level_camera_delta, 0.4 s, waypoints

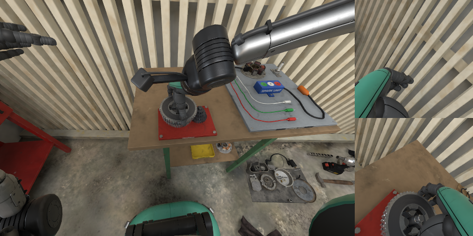R 12 290 254, 2 100 -6, -30 7 95, 96, tips 15 -4 124, 21 118 116, 4 119 117, -13 114 117, -28 112 97. L -317 122 316, 46 34 82, 87 -2 -49, 96, tips 15 12 123, 21 -106 124, 4 -106 125, -13 -107 122, -28 -104 102. Base. Camera 1200, 3 80 60, 100 -3 0

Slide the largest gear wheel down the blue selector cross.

R500517500500500500497t500538501i499480506m500490502r501493503l500500500 L500500499
